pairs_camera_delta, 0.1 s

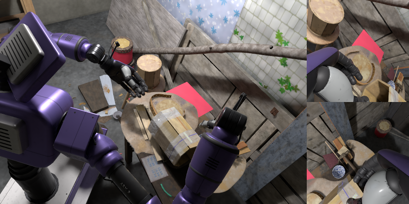R 259 146 1208, -40 -7 91, 57 76 31, 55, tips 27 41 217, 37 123 219, 7 123 219, -22 123 213, -48 127 191. L -69 -70 1491, 62 76 -17, -32 6 -95, 55, tips 27 -41 217, 37 -123 219, 7 -123 219, -22 -124 213, -48 -127 191. Camera 1925, 8 -62 -78

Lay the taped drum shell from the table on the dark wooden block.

R: position x=+11 y=+48 z=-12 rotation rx=-4.2 ry=-0.6 rz=+7.6 grip=-1 thumb thumb_x=+0 thumb_y=+0 thumb_z=+0 index index_x=+0 index_y=+0 index_z=+0 middle middle_x=+0 middle_y=+0 middle_z=+0 little little_x=+0 little_y=+0 little_z=+0 | L: position x=+14 y=+37 z=-24 rotation rx=-5.0 ry=+0.9 rz=-1.3 grip=-1 thumb thumb_x=+0 thumb_y=+0 thumb_z=+0 index index_x=+0 index_y=+0 index_z=+0 middle middle_x=+0 middle_y=+0 middle_z=+0 little little_x=+0 little_y=+0 little_z=+0
